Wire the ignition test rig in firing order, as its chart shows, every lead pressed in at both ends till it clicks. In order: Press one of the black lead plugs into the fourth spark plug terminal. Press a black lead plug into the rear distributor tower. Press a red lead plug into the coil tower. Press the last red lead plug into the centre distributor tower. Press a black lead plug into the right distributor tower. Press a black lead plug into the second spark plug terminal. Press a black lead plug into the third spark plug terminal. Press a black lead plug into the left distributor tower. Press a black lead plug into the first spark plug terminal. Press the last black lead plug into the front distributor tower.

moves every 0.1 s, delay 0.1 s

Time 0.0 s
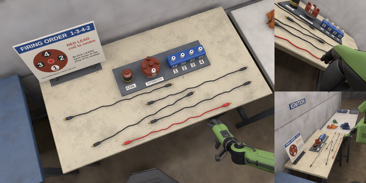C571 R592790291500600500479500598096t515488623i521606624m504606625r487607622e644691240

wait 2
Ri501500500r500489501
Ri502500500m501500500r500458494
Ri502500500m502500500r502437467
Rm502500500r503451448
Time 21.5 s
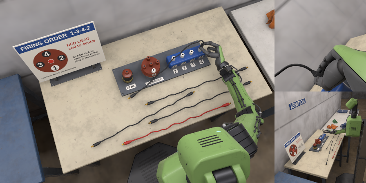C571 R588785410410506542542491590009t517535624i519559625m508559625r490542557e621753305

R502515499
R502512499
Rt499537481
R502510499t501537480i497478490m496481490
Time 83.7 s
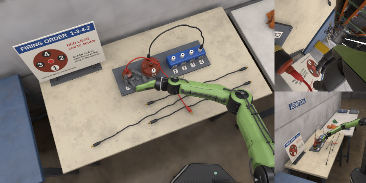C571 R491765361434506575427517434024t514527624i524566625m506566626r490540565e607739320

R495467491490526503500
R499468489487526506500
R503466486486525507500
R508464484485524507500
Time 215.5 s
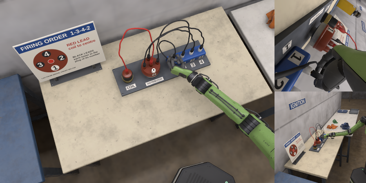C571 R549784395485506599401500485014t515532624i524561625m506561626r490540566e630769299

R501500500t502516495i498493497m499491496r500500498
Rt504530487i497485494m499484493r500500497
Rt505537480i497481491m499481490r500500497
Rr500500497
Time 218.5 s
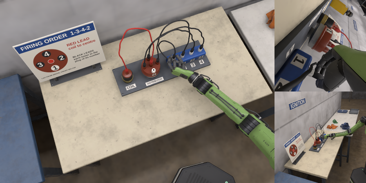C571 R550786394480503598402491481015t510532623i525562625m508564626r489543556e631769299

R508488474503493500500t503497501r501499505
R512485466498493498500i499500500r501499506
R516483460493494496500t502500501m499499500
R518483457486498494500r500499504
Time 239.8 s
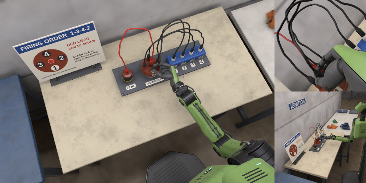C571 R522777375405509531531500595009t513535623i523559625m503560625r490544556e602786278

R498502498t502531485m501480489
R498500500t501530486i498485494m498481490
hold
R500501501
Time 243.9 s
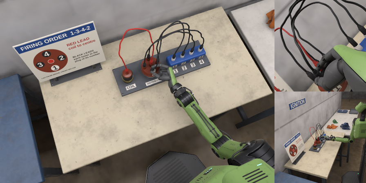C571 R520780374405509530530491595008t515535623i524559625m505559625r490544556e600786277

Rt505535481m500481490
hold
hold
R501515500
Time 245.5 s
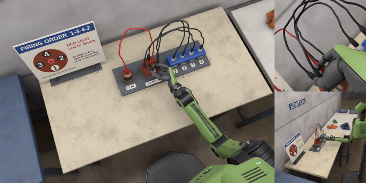C571 R520780374405508530529491595013t518533623i524564626m501559625r490544556e600787277

R506495503492501504500
Rm500500499
R500500500t499498500m502501500r500498504
Rt498498501m502503501r500499505
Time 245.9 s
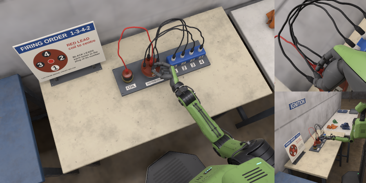C571 R522778375405506531531500595016t517532623i524565626m501561624r490544556e602786278

Rt498498501m503503501r500499505
Rt499502501i499494500m504497501r500498507
Rt499504500
Rt500505500i500493500m501495500
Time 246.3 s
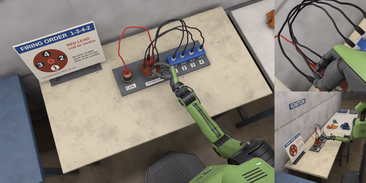C571 R522778375405507531531500595016t515531624i524562626m506562626r490541564e602786278

Rt499500500i500493500m500494500
Rt500499500i500499499m500494500
Rm500494500
Rt500506499i499495499m500498499
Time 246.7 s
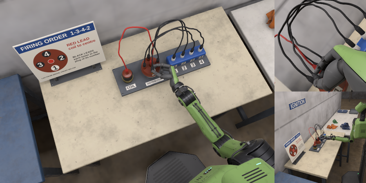C571 R522778375405507531531500595011t515530625i524557626m506555626r490540566e602786278

Rt502522493i498487497m499492495r500500498
Rt501520493r500500497
Rt501511496i499493497m500495497r500500497
Rt501507498i499495498m500497499r500501498
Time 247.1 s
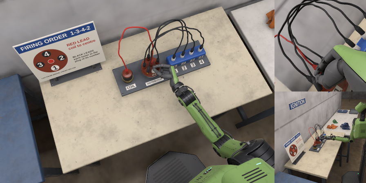C571 R522778375405507531531500595000t515543621i523550625m505550623r490540563e602786278

Rt500496503i501500501m501501503r500500503
Rt499498502
Rt499500502
Rt500503501
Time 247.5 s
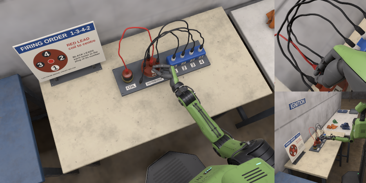C571 R522778375405507531531500595000t515540624i524551626m506551626r490540566e602786278

Rt501507498i498496499m499496498
Rt502520491i497490496m499490494r500500498
Rt501512495i498493497m499494496r500500497
Rt500505498i499497498m500498498r500500497
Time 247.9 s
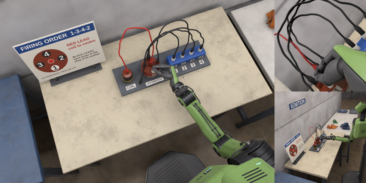C571 R522778375405507531531500595000t516543624i524550625m507549625r490540565e602786278

Rt500501500i499499500m499499500r500500497
R504499496501500499500t500500499i499500500m500501501
R512496489503499498500t500493500i501506501m500508501r500500501
R521495481507498496500t499485501i501510500m500516501r500500504
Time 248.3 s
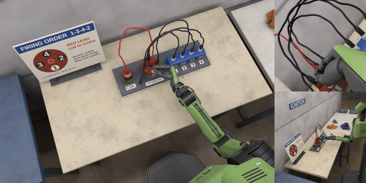C571 R523778374405507530530499595000t515541624i523550626m506550625r490540561e603786278

R527493474511497491500t500484501i502518501m500518500r500500504
R527495473513496486500i500515500
R522498477515496482500i499510499r500500501
R516502482516497479500
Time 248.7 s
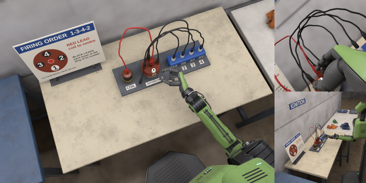C571 R533776364406517528525480595028t515525625i524567627m506569625r490540566e616786272

R510505487516498477500
R505507490515499477500
R502509493515499477500
R499509495514499478500
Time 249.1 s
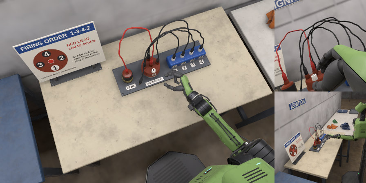C571 R537779359414540532511454588030t515524625i524569625m506570625r490540566e624785269

R498510497512500480500
R496510499511500482500
R496510500510500484500
R497508500507500487500
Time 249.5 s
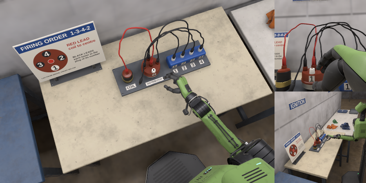C571 R536784358428557540496439579030t515524625i524569625m506570625r490540566e622785267

hold
R500501500501500498500
hold
hold
B500500504
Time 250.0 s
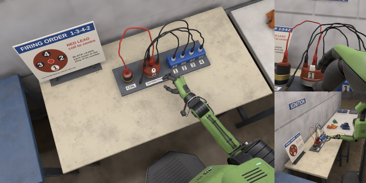C571 R536786359433561542490436576030t515524625i524569625m506570625r490540566e619786266

B500500517
B500500534
R498500499 B500500544
B500500540
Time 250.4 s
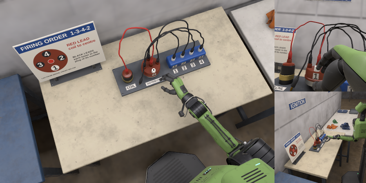C571 R530786357431561539487436575030t515524625i524569625m506570625r490540566e617786268

B500500524
R501499500 B494500512
R502499501 B480500513
B464499524
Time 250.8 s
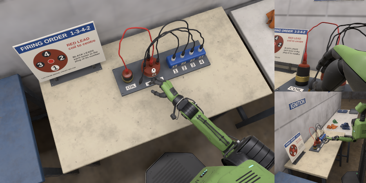C571 R519786352428561534480436574030t515524625i524569625m506570625r490540566e613786270

B452499535
R502498495 B448498537
R500500498 B451498535
B463499527
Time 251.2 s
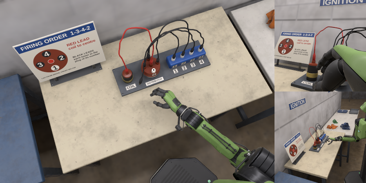C571 R521785334426561528474436572030t515524625i524569625m506570625r490540566e622786261

B480500513
R498502503
R498502503
hold
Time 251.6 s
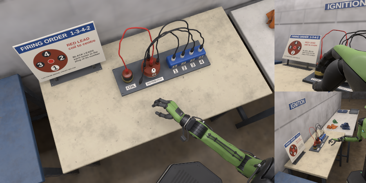C571 R523785324424561524471436571030t515524625i524569625m506570625r490540566e627786256

hold
hold
hold
hold
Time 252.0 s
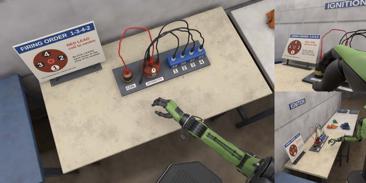C571 R523785324424561524471436571030t515524625i524569625m506570625r490540566e627786256

R497501503505500497500
R495500505510499494500
R494500506513499491500
R493501507515499490500
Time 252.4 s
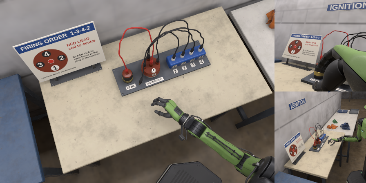C571 R522786326427562527468433566030t515524625i524569625m506570625r490540566e625786257

R491501509517499488500
R490502510519499487500
R489502510521499485500
R489502511522499484500
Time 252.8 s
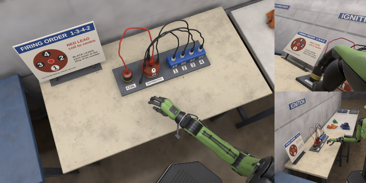C571 R519786330437565541455425549030t515524625i524569625m506570625r490540566e620787258

R489502512522499483500
R489504513522499483500
R489504513522499483500
R489504514521499482500
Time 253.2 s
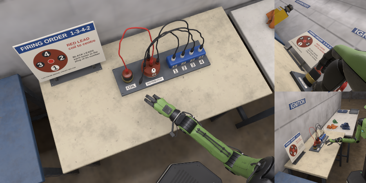C571 R515787335451563561437427525030t515524625i524569625m506570625r490540566e613787259

R488504514521499481500
R488505515520499482500
R489506515519499482500
R490506515517499483500
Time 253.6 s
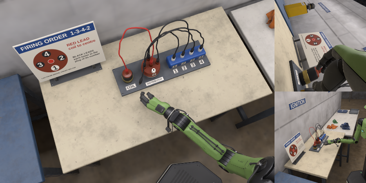C571 R511789342465553577419441504030t515524625i524569625m506570625r490540566e605787262

R491506516515499484500
R492507517512499486500
R493507518509499488500
R494507517506500490500
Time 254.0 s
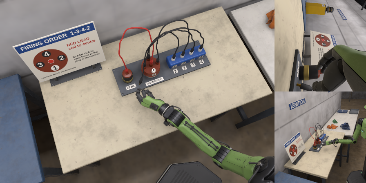C571 R507791349475542587408462492030t515524625i524569625m506570625r490540566e599785266

R496505511
hold
R500500500500500500500
hold
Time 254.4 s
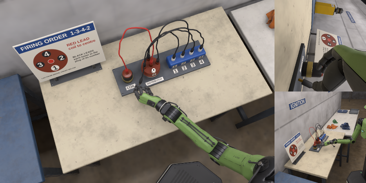C571 R506793354478540589405471490030t515524625i524569625m506570625r490540566e596784269

R500501501t500502500
R499507508500500497500t500507498i500497499m500498499
R498513515501501495500t500502500i500498500m500498500
R497513519500501496500t500506499i500497500m500497500
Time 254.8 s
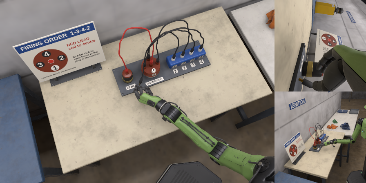C571 R506794355479540589404472490027t515526624i524569625m506569625r490540566e596783270

R497510518500501498500t501510498i499496499m500495499r500500497
R497507515499501498500t500498500i500501500m500499500r500500501
R498505511499501498500i500502500m500501500r500500501
R498503509499501498500
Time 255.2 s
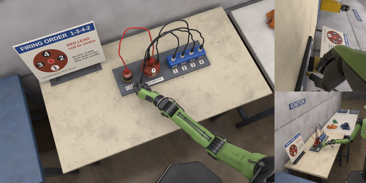C571 R505799363483541590403477492016t516534623i523565625m506565624r490540565e593781275

R498504507499501498500
hold
hold
hold
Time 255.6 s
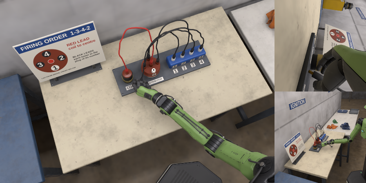C571 R504800366485542589403479493025t515527624i523568625m506567625r490540566e591780278

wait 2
Rt500508500i500493500m500493500
Rt500503500i500497500m500499500
Rt501516496i499493499m500493498r500500498
Rt500503500i500496500m500496500r499500500
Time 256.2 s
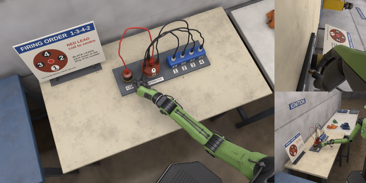C571 R504800365485542589403479493017t515531624i523563625m506563625r490540566e591780278

Rt500498501i501499501m500497501r500500501
Rt501509497i500495498m500496498r500500499
Rt503526488i498489495m499490494r500500497
Rt505537480i497483492m499485491
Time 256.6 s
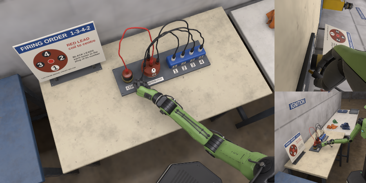C571 R504800365484542589403479493013t516533624i524561625m506561625r490540566e591780278

Rt504534482m499484492r500500497
Ri497480492m499482491r500500497
Rt504533483
Rr500501497
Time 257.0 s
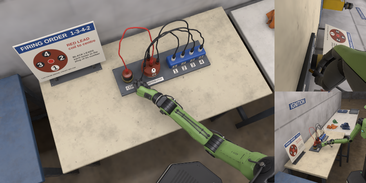C571 R504800365485542589403479493009t516537622i523562625m506561624r490540561e591780278

hold
R501493498502500501500
R503483493504499503500m500483492r500501498
R507471489507498504500
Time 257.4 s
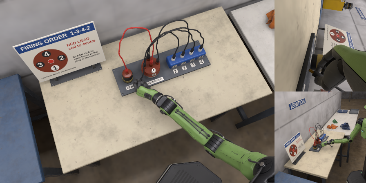C571 R504799365484541590403478493009t516537623i523561625m505560624r490541559e591780277

R512462487511498504500
R518457489514497502500t503533482m500483491r500501498
R524456491516498499500
R526459497516498495500
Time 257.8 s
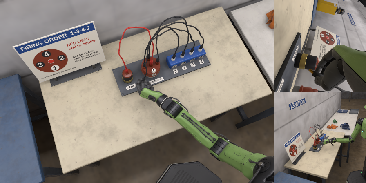C571 R509785361480528594404476486009t516537623i523561625m506560624r490542556e598783274

R526464504516499492500
R522474515514501490500
R516484526510503489500
R509495531505504490500
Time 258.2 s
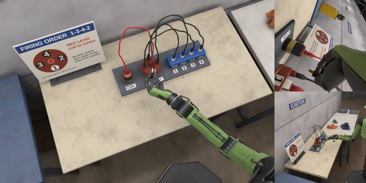C571 R519770361480509598402489481009t516537623i523561625m507560624r490543555e609782277

R502502529501504493500
R499505521499503496500
hold
hold
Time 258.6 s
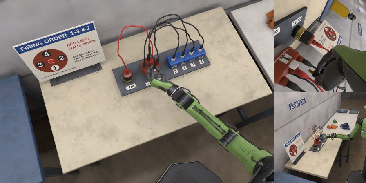C571 R521769372486507599401500486009t516537623i523561625m507560624r490543555e607779284

R500500500
hold
hold
R499506502
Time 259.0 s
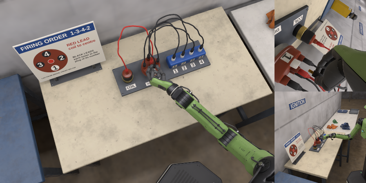C571 R521770373487508599401500487009t516537623i523561625m507560624r490543555e607779285

R500512504499500501500
R500514503
R500512501
R500510500
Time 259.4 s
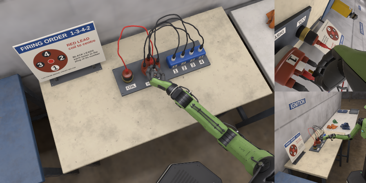C571 R521774374486508599401499486009t516537623i523561625m507560624r490543555e607779285

R500508500
R500506499
R500505499500500500500
R500504500
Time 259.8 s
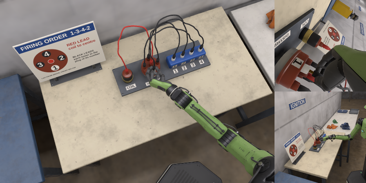C571 R521777374486508599401499486009t515536623i523561625m507560624r490543555e607779284

R500504500i498483493
R500504500500500500500
hold
R500502501
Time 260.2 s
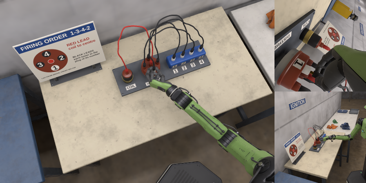C571 R521778374486508599401499486009t514536623i524560624m507561625r490543555e607779284

hold
R500502501500500500500m498481490
R501505502499499504500
R502508502499499507500
R503511502499499505500
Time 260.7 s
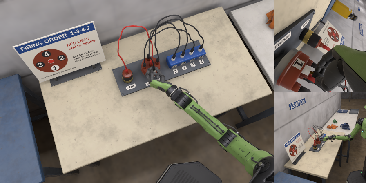C571 R521778374485508599401497485009t514536623i524560624m509561624r490543555e607780284

R502512502t506534482
R502514502499500500500
R502517502
R503519503t509534482m495480489
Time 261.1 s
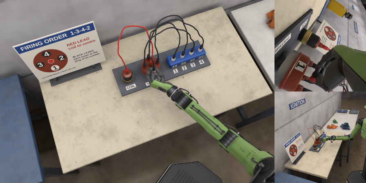C571 R521779374483506598402491484008t513537623i524559624m510561624r490543555e608780283

R503520503
hold
Rt508534482i497484493m495483492
hold
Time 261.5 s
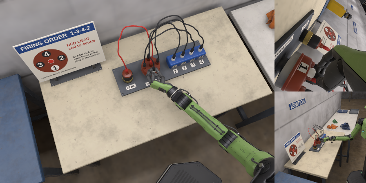C571 R521781374483506598402490483008t511537623i523559624m510561624r490543555e608780283

hold
hold
R500506502499500499500t508524490i499488496m501487494
R499500501499500500500t503507498i500496499m501496499
